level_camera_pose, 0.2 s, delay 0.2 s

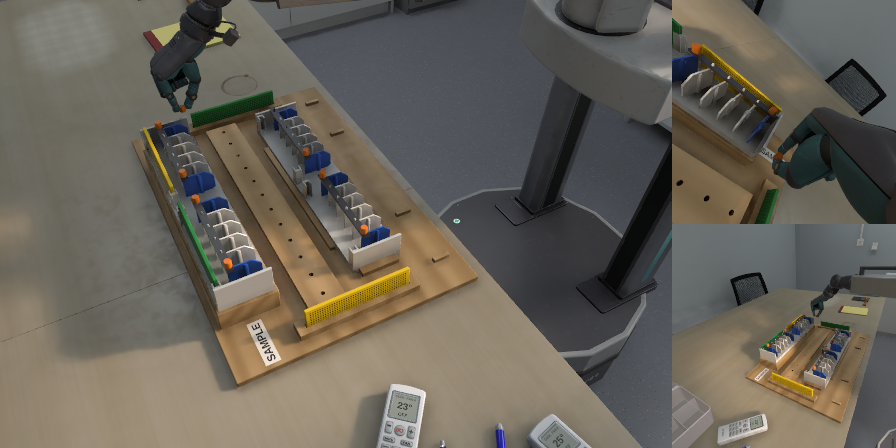R -302 660 943, 1 100 0, -89 1 -45, 0, tips 15 38 122, 16 61 122, 7 33 76, -8 29 69, -17 31 61. Base. Camera 774, -1 73 69, 100 1 0
R425665486501600500411501455000t500500500i500500500m500500500r500500500l500500500 B500500500

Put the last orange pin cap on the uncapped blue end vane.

R448665490501600500411501454000t500506498i501496499r500500499
